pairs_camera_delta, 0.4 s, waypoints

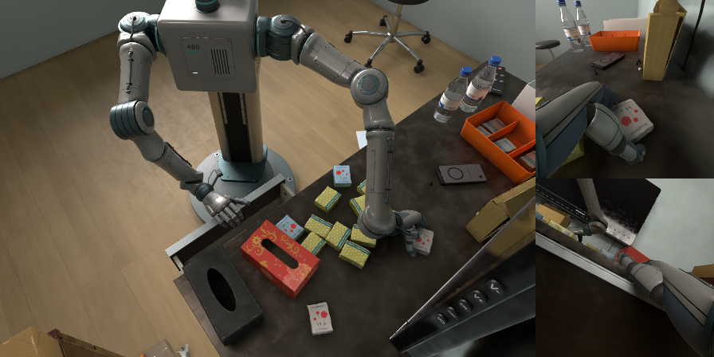R -91 138 1158, 64 73 25, 33 2 -94, 0, tips 65 96 79, 22 70 106, 5 73 112, -12 68 107, -30 61 93. L 439 177 1023, 49 73 48, -58 68 -45, 54, tips 16 3 122, 16 -96 121, 6 -36 87, -9 -31 78, -19 -32 70. Camera 1555, -3 -56 -83

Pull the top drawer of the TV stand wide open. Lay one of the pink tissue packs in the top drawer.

R: position x=-47 y=-50 z=+37 rotation rx=-0.4 ry=+0.2 rz=+0.4 thumb thumb_x=+0 thumb_y=+0 thumb_z=+0 index index_x=-1 index_y=+0 index_z=+0 middle middle_x=+1 middle_y=+0 middle_z=+0 | L: position x=+1 y=-1 z=+0 rotation rx=+0.2 ry=+0.0 rz=-0.1 grip=-25 thumb thumb_x=-2 thumb_y=-17 thumb_z=+0 index index_x=-1 index_y=+22 index_z=+2 middle middle_x=+0 middle_y=+0 middle_z=+1 ring ring_x=+0 ring_y=+0 ring_z=+0 little little_x=+0 little_y=+0 little_z=+1
